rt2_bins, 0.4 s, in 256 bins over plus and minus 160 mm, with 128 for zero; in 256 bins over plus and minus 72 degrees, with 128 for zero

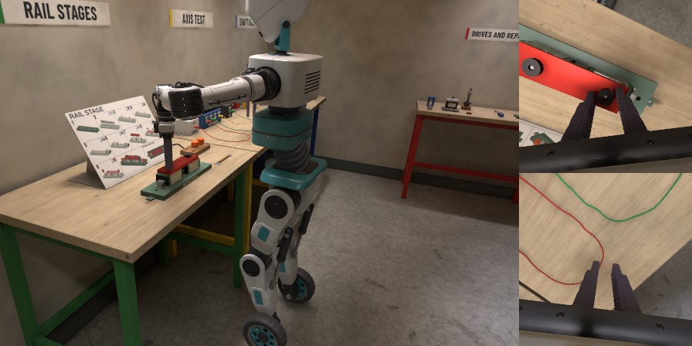R 405 -414 122, 0 0 -100, -77 -64 0, 22. L 340 357 94, 0 0 -100, -60 80 0, 37. Base. Camera -499 1332 588, 40 -83 -38, -89 -45 5

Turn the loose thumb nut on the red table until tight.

0 128 128 128 128 128 128 210 127 128 128 128 128 208 182 128 128 128
